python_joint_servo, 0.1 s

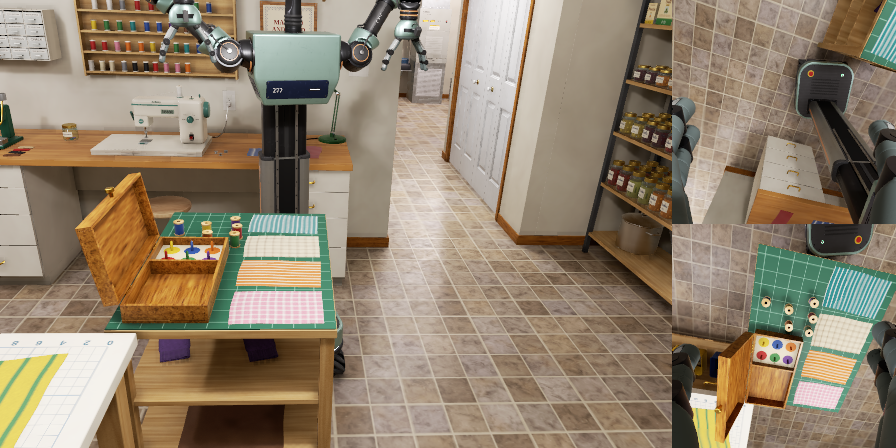R joints 22 134 117 -42 92 109, 315 -385 1399, 0 0 -100, 0 100 0, 126, tips 0 -75 146, 12 74 147, -12 74 147. L joints 19 147 126 -32 79 -71, 310 325 1373, 0 0 -100, 0 -100 0, 126, tips 0 75 145, 12 -74 147, -12 -74 147. Torso joints 829. Base. Camera 2010 -467 1582, -87 29 -40, 30 95 3
right.servo_j([0.385, 2.345, 2.039, -0.725, 1.613, 1.900])
right.gripper.move(0.126)
right.move_thumb(0.000, -0.075, 0.146)
right.move_index(0.012, 0.074, 0.147)
right.move_middle(-0.012, 0.074, 0.147)
left.servo_j([0.338, 2.557, 2.194, -0.558, 1.380, -1.237])
left.gripper.move(0.126)
left.move_thumb(0.000, 0.075, 0.145)
left.move_index(0.012, -0.074, 0.147)
left.move_middle(-0.012, -0.074, 0.147)
torso.move(0.829)
base.move(0.000, 0.000, 0.000)

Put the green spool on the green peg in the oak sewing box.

right.servo_j([0.382, 2.348, 2.038, -0.724, 1.611, 1.898])
left.servo_j([0.333, 2.558, 2.192, -0.559, 1.378, -1.238])
